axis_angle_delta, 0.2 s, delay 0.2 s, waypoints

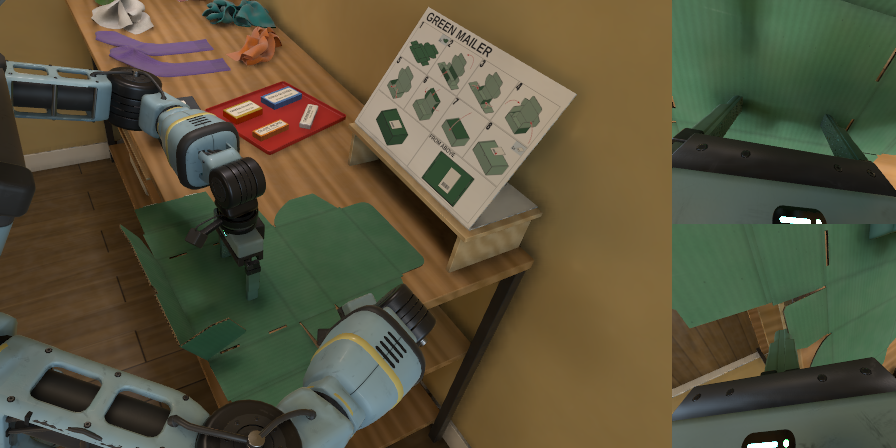R 586 -253 10, -2 47 -88, -4 88 47, 0. L 482 -25 15, 0 0 -100, -4 100 0, 110. Base. Camera 226 -677 747, 44 62 -65, 86 -49 12

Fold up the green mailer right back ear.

right position: -0.1 2.7 4.1; rotation: -0.99 0.07 0.09 3.8; gripper: 0.0
left position: -0.1 -0.1 -1.1; rotation: 0.86 0.40 -0.32 0.5; gripper: 11.0
base: 0.0 0.0 0.0
